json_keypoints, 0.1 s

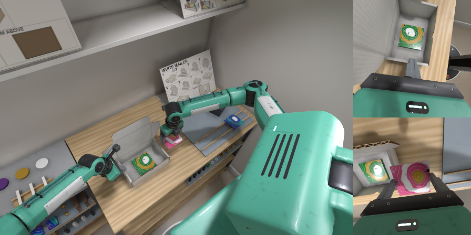R 546 -150 948, 1 0 -100, 4 -100 0, 95. L 530 131 934, 3 -50 -86, -100 -7 0, 0. Base. Camera 112 206 1799, 48 -42 -77, -58 -81 8
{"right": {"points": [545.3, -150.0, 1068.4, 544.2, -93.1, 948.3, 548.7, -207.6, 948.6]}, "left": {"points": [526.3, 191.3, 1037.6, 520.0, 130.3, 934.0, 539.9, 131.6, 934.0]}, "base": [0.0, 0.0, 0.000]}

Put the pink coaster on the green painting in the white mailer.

{"right": {"points": [546.3, -113.5, 1068.5, 543.9, -60.5, 948.3, 550.4, -167.3, 948.8]}, "left": {"points": [526.2, 191.2, 1037.5, 519.8, 130.2, 933.9, 539.9, 131.6, 933.8]}, "base": [0.0, 0.1, 0.000]}
